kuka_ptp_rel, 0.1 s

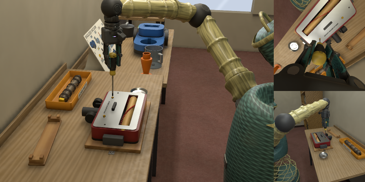R joints 144 48 59 97 125 98 -76, 677 -289 212, 0 1 -100, 88 47 0, 31. Torso joints 403. Camera 432 1051 744, 9 -89 -44, -99 -11 2

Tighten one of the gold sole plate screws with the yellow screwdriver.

PTP_REL {A1 -1.38, A2 0.53, A3 1.81, A4 -0.16, A5 -0.53, A6 0.94, A7 -11.28}
GRIP(21.4)
